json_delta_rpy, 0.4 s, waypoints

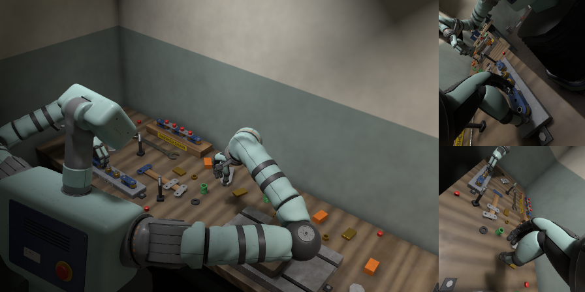R 472 -185 126, 0 0 -100, 58 81 0, 26, tips 13 20 104, 17 59 105, 4 58 105. L 449 279 42, 2 -1 -100, 17 98 -1, 56, tips 13 -5 104, 18 -75 105, 3 -72 105. Base. Camera -497 -643 942, 75 37 -55, 46 -89 4

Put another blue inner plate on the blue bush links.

{"right": {"position": {"x": 0.2, "y": -0.2, "z": -0.2}, "rotation": {"roll": 0.1, "pitch": 0.0, "yaw": -0.3}, "thumb": {"thumb_x": -0.1, "thumb_y": 0.1, "thumb_z": 0.0}, "middle": {"middle_x": 0.0, "middle_y": 0.1, "middle_z": 0.0}}, "left": {"position": {"x": 0.9, "y": -0.9, "z": -0.1}, "rotation": {"roll": 0.0, "pitch": -0.3, "yaw": 0.0}, "grip": 0.74, "thumb": {"thumb_x": -0.1, "thumb_y": 2.4, "thumb_z": -0.1}, "index": {"index_x": -0.2, "index_y": -2.7, "index_z": 0.1}, "middle": {"middle_x": -0.1, "middle_y": -2.4, "middle_z": 0.2}}, "base": {"forward": -0.6, "left": 0.1, "turn_left": 0.0}}
